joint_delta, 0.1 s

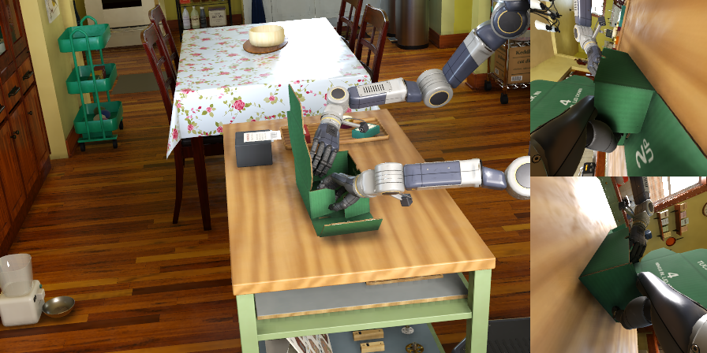R joints 21 47 -39 46 83 -63 -113, 649 -98 31, 50 24 -83, -9 97 22, 12, tips 14 42 122, 23 60 124, 4 78 123, -13 84 122, -27 89 109. L joints 38 39 -56 61 87 -46 -111, 639 134 25, 65 -14 -75, -7 97 -23, 0, tips 20 -54 115, 22 -66 125, 4 -70 125, -12 -71 122, -28 -73 109. Torso joints 666. Base. Camera 777 1797 866, 1 -91 -40, -100 2 -7

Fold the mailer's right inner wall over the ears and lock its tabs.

R499489501502498512474488t504520491i498486495m500500500r500500500l500500500 L496499502493503503490500t500498499i500506498m500500500r500500500l500500500 B500500500
